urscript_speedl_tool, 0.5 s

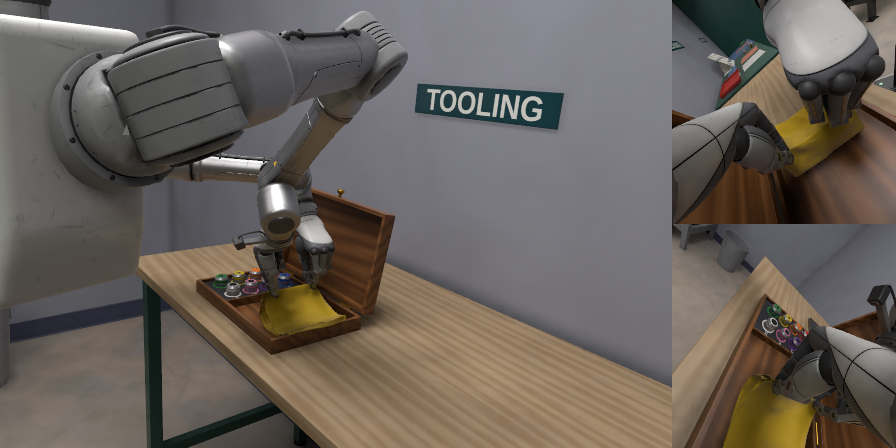R -107 446 1092, 20 98 8, -39 0 92, 0, tips 17 40 135, 19 53 135, 7 48 68, -11 47 60. L -28 447 1152, 3 100 1, -56 0 83, 0, tips 18 -49 134, 17 -63 135, 7 -49 68, -11 -46 60. Base. Camera 534, 2 26 97, 100 -7 0

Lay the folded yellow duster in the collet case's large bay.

speedl(in_tool([0.042, 0.096, 0.080, 0.00, 0.00, 0.00]), a=5) # right
rq_move(255) # right
set_thumb([0.000, 0.000, 0.000]) # right
set_index([0.000, 0.000, 0.000]) # right
set_middle([0.000, 0.000, 0.000]) # right
set_ring([0.000, 0.000, 0.000]) # right
speedl(in_tool([0.009, 0.097, 0.087, 0.00, 0.00, 0.00]), a=5) # left
rq_move(255) # left
set_thumb([0.000, 0.000, 0.000]) # left
set_index([0.000, 0.000, 0.000]) # left
set_middle([0.000, 0.000, 0.000]) # left
set_ring([0.000, 0.000, 0.000]) # left
set_base([0.000, 0.000, 0.000])
